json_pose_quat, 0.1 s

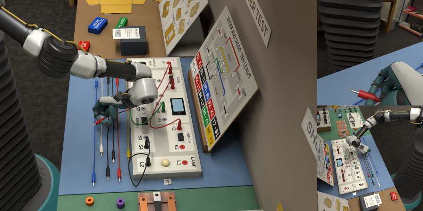R 97 -558 42, -48 17 -86, 25 97 4, 0, tips 17 35 106, 19 56 108, 7 45 63, -10 42 56, -22 42 51. Base. Camera -711 -1221 1131, 63 34 -69, 50 -87 3
{"arm": {"position": [0.097, -0.558, 0.042], "rotation": [0.260, -0.118, -0.957, -0.055], "gripper": 0.000, "thumb": [0.017, 0.035, 0.106], "index": [0.019, 0.056, 0.108], "middle": [0.007, 0.045, 0.063], "ring": [-0.010, 0.042, 0.056], "little": [-0.022, 0.042, 0.051]}, "base": [0.000, 0.000, 0.000]}

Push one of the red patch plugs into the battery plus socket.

{"arm": {"position": [0.122, -0.553, 0.086], "rotation": [0.298, -0.128, -0.943, -0.072], "gripper": 0.001, "thumb": [0.020, 0.053, 0.096], "index": [0.023, 0.039, 0.097], "middle": [0.007, 0.044, 0.063], "ring": [-0.011, 0.043, 0.056], "little": [-0.021, 0.042, 0.051]}}
